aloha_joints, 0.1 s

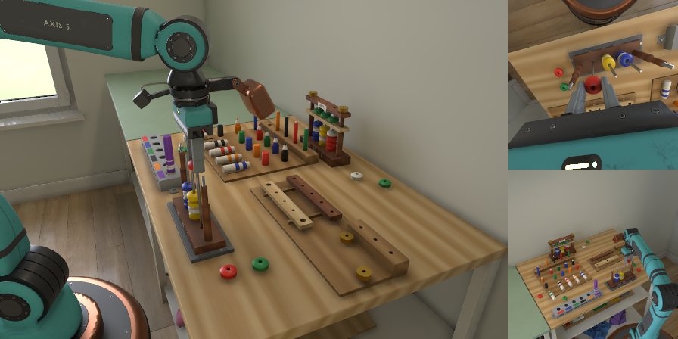R joints 33 -18 118 0 79 -22, 407 -222 941, 0 0 -100, 19 98 0, 29. Base. Camera 134 -838 1258, 49 74 -45, 83 -56 -1
[0.572, -0.309, 2.063, 0.002, 1.386, -0.383, 0.26, 0.000, 0.000, 0.000]

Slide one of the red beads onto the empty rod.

[0.574, -0.307, 2.075, 0.002, 1.372, -0.385, 0.00, 0.000, 0.000, 0.000]
